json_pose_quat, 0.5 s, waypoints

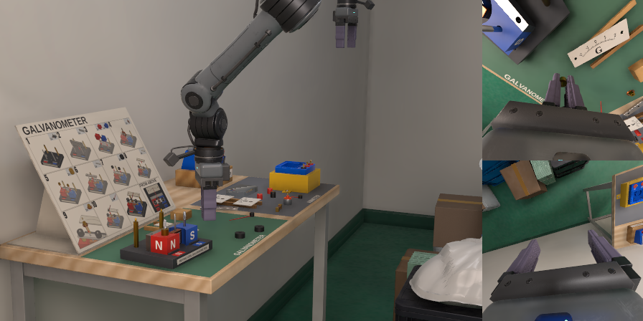R 392 -526 428, 0 0 -100, 0 100 0, 94. L 324 462 55, 0 0 -100, 67 -75 0, 14. Base. Camera -482 1720 452, 49 -85 -18, -87 -50 1
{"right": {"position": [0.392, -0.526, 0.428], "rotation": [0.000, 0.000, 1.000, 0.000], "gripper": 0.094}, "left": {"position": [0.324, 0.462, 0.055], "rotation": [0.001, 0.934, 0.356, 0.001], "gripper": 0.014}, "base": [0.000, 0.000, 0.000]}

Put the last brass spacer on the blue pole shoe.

{"right": {"position": [0.392, -0.525, 0.427]}, "left": {"position": [0.314, 0.553, 0.115], "rotation": [0.000, 0.882, 0.472, -0.003], "gripper": 0.000}}
